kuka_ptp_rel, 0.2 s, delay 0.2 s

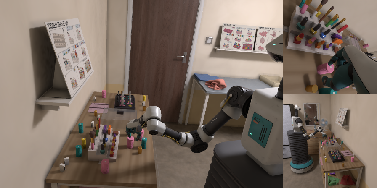R joints 18 17 109 -16 -100 36, 458 -405 97, -9 -13 -99, 69 -72 3, 19, tips 15 23 124, 15 71 126, 6 43 74, -10 40 65, -21 39 59. Torso joints 312. Base. Camera 716 479 751, -28 -88 -39, -96 27 8

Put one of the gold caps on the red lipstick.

PTP_REL {A1 -3.59, A2 0.61, A3 3.07, A4 2.18, A5 1.93, A6 -4.86}
GRIP(19.1)
